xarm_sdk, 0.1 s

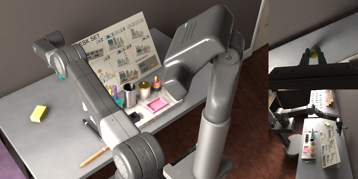R 869 -153 846, 23 -8 -97, -31 -95 0, 21. Base. Camera -416 381 1926, 59 -45 -67, -62 -78 -2
arm.set_servo_cartesian([869.0, -153.1, 845.6, 179.9, -14.3, -18.1])
arm.set_gripper_position(164)
base.move(0.0, 0.0, 0.0)

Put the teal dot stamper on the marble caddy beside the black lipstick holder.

arm.set_servo_cartesian([867.8, -152.7, 856.4, 179.8, -13.9, -17.5])
arm.set_gripper_position(0)
base.move(0.1, -0.1, 0.0)
